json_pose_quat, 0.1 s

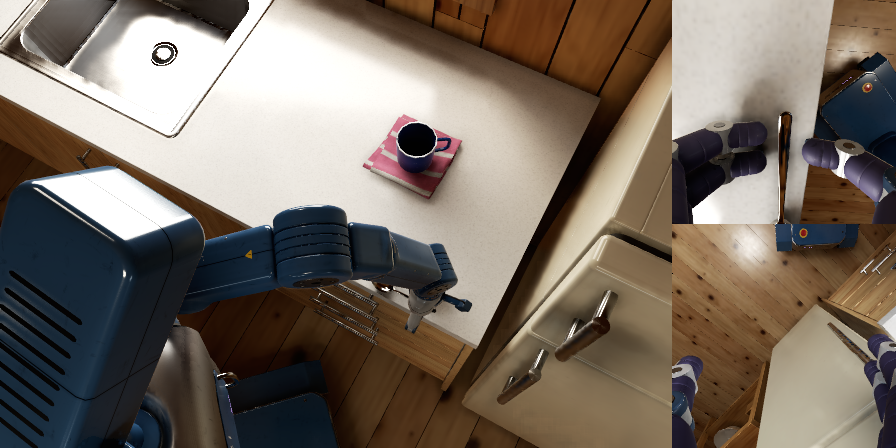R 546 -225 330, 0 0 -100, 0 100 0, 126, tips 0 -75 146, 12 74 147, -12 74 147. L 546 159 -1, 0 0 -100, -69 -72 0, 24, tips 0 21 129, 12 -20 130, -12 -20 130. Camera 368 -143 1316, 4 37 -93, 96 -26 -6
{"right": {"position": [0.546, -0.225, 0.330], "rotation": [0.001, 0.000, -1.000, 0.000], "gripper": 0.126, "thumb": [0.000, -0.075, 0.146], "index": [0.012, 0.074, 0.147], "middle": [-0.012, 0.074, 0.147]}, "left": {"position": [0.546, 0.159, -0.001], "rotation": [0.000, 0.928, -0.372, 0.001], "gripper": 0.024, "thumb": [0.000, 0.021, 0.129], "index": [0.012, -0.020, 0.130], "middle": [-0.012, -0.020, 0.130]}}

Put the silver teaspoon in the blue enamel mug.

{"left": {"gripper": 0.014, "thumb": [0.000, 0.016, 0.129], "index": [0.012, -0.015, 0.130], "middle": [-0.012, -0.015, 0.130]}}
